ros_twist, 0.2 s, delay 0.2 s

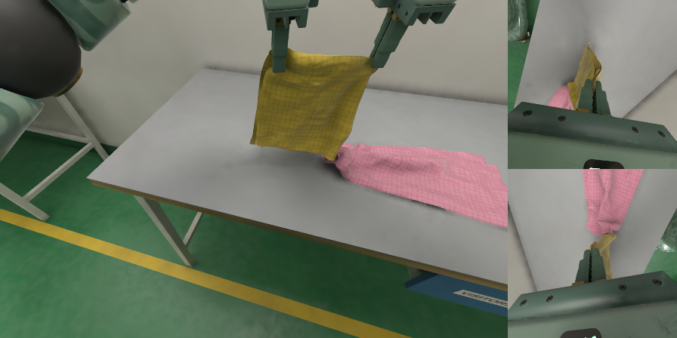R 618 -206 383, 18 -3 -98, -98 -6 -18, 2. L 608 -40 380, 18 -5 -98, 98 5 18, 4. Base. Head 0 48. Camera 252 0 515, 67 0 -74, 0 -100 0

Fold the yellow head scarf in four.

right_twist: {linear: {x: 0.061, y: 0.086, z: 0.000}, angular: {x: -0.01, y: -0.02, z: 0.15}}
right_gripper: {position: 0.000}
left_twist: {linear: {x: 0.030, y: 0.083, z: -0.002}, angular: {x: 0.00, y: 0.00, z: 0.19}}
left_gripper: {position: 0.005}
cmd_vel: {linear: {x: -0.027, y: 0.032}, angular: {z: -0.19}}
head: {pan: 0.00, tilt: 0.00}
